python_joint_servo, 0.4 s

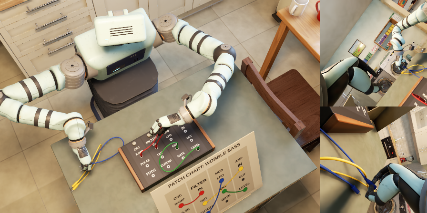R joints 106 111 -86 141 83 -84 79, 465 -362 51, 5 -34 -94, 100 5 3, 1, tips 15 29 91, 16 46 91, 6 38 53. L joints 113 48 -64 78 -48 56 112, 558 -76 245, 4 -58 -81, 12 81 -58, 12, tips 13 -22 105, 13 -56 106, 5 -37 62. Torso joints 124. Base. Camera 988 -278 1414, -40 21 -89, 49 87 -2
right.servo_j([1.856, 1.929, -1.506, 2.456, 1.449, -1.460, 1.373])
right.gripper.move(0.001)
right.move_thumb(0.015, 0.029, 0.091)
right.move_index(0.016, 0.046, 0.091)
right.move_middle(0.006, 0.038, 0.053)
left.servo_j([1.967, 0.830, -1.116, 1.364, -0.842, 0.974, 1.948])
left.gripper.move(0.012)
left.move_thumb(0.013, -0.022, 0.105)
left.move_index(0.013, -0.056, 0.106)
left.move_middle(0.005, -0.037, 0.062)
torso.move(0.124)
base.move(0.000, 0.000, 0.000)

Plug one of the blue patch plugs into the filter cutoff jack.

right.servo_j([1.963, 1.672, -1.537, 2.462, 1.534, -1.959, 1.628])
right.gripper.move(0.000)
right.move_thumb(0.017, 0.035, 0.089)
right.move_index(0.017, 0.040, 0.088)
left.servo_j([1.967, 0.831, -1.116, 1.366, -0.842, 0.974, 1.949])
left.move_thumb(0.012, -0.022, 0.105)
left.move_index(0.012, -0.057, 0.106)
